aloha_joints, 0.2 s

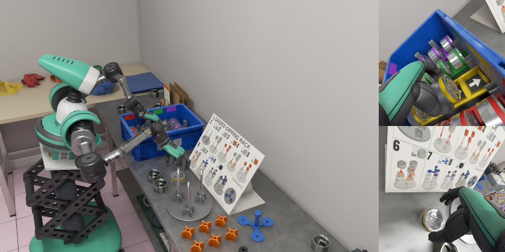R joints 104 100 -79 125 63 -82 65, 456 -454 88, -1 0 -100, 78 -63 -1, 74, tips 15 2 125, 23 91 125, 6 91 125, -10 40 66, -22 39 59. L joints 127 5 -99 104 73 -83 100, 462 -125 90, 0 0 -100, -100 2 0, 59, tips 16 -9 125, 24 -84 125, 6 -84 125, -10 -43 56, -22 -42 51. Torso joints 145. Base. Camera -100 -1698 1059, 39 78 -49, 90 -44 1
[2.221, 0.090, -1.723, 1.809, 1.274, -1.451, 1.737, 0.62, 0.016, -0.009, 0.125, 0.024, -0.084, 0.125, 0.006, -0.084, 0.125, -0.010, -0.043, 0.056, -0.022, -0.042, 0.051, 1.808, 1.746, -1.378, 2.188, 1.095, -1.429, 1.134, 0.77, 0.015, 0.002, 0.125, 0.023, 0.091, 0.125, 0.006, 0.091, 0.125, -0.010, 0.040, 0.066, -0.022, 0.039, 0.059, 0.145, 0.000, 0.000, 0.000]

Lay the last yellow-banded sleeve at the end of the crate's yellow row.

[2.224, 0.091, -1.719, 1.810, 1.276, -1.454, 1.736, 0.46, 0.017, -0.046, 0.117, 0.023, -0.065, 0.123, 0.006, -0.065, 0.121, -0.010, -0.043, 0.056, -0.022, -0.042, 0.050, 1.837, 1.768, -1.428, 2.190, 1.068, -1.404, 1.124, 0.77, 0.016, 0.002, 0.125, 0.023, 0.091, 0.125, 0.006, 0.092, 0.125, -0.010, 0.040, 0.066, -0.021, 0.039, 0.059, 0.145, 0.000, 0.000, 0.000]
